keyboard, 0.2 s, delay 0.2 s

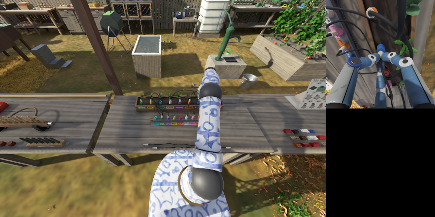R 319 670 654, 1 100 1, 66 -2 75, 7, tips 0 -10 146, 9 5 147, -12 7 147. Base. Head 0 51. Camera 825, 0 78 63, 100 0 0

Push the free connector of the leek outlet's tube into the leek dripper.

> d1 f4 x7 thumb 0 1 0 index -1 -1 -1 middle 2 -1 -1
